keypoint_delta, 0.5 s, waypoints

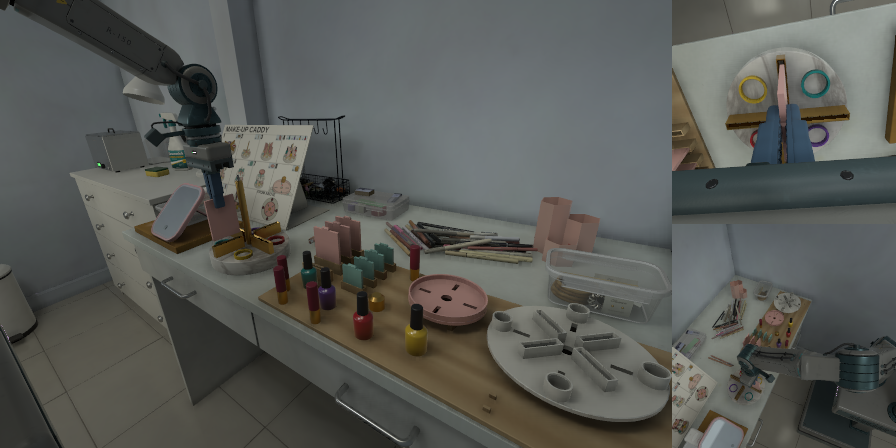R -263 197 655, 0 100 0, -72 0 70, 4. Base. Camera 349, -2 37 93, 100 7 0

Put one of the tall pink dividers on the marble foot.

R499519499497500502504501496 B500500500
